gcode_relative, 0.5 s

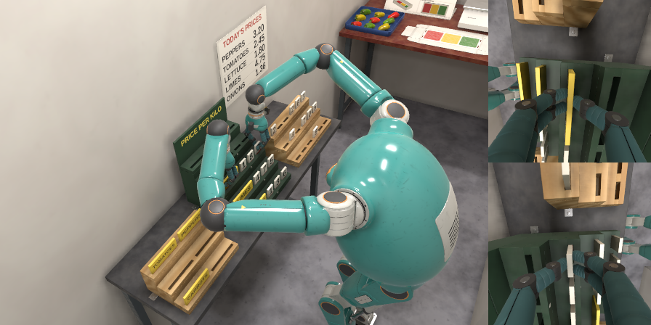R 509 -63 152, 4 -2 -100, -100 0 -4, 3, tips 0 -9 145, 12 10 146, -12 11 146. L 509 160 152, 2 -2 -100, 100 0 2, 3, tips 0 11 144, 12 -9 146, -12 -9 146. Base. Camera -150 945 1191, 43 -59 -68, -85 -53 -7

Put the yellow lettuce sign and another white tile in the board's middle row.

T1 G91 G1 X0.3 Y-0.2 Z-3.0 A0.0 B0.0 C0.0 S0.0
T2 G91 G1 X0.0 Y-0.7 Z-2.4 A0.7 B-0.1 C0.0 S0.0
